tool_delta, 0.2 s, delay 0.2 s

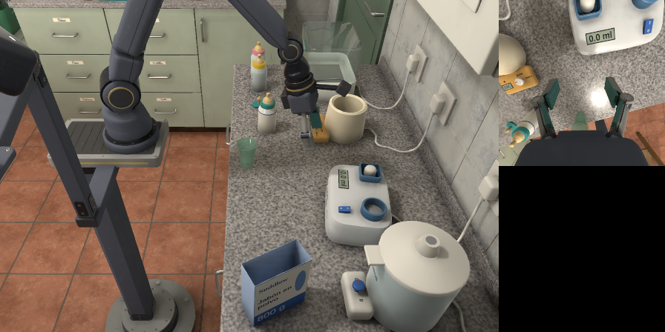R 156 591 738, 31 95 -9, -29 0 -96, 78. Camera 743, 0 68 73, 100 -1 0

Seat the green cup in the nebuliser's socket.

R403491474496498512503
